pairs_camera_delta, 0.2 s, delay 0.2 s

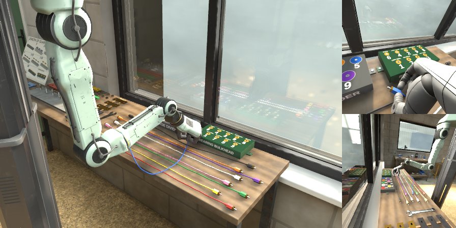R 77 119 1399, -11 66 74, 99 7 8, 1, tips 22 41 129, 24 68 131, 8 53 78, -14 51 70. Base. Camera 742, 0 -90 -44

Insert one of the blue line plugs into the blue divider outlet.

position x=-3 y=-49 z=-12 rotation rx=-10.7 ry=-9.7 rz=-10.0 grip=-1 thumb thumb_x=+1 thumb_y=+11 thumb_z=-5 index index_x=+2 index_y=-10 index_z=-6 middle middle_x=+0 middle_y=+1 middle_z=-1 ring ring_x=+0 ring_y=+1 ring_z=-2 | base forward=+0 left=+0 turn_left=+0.0
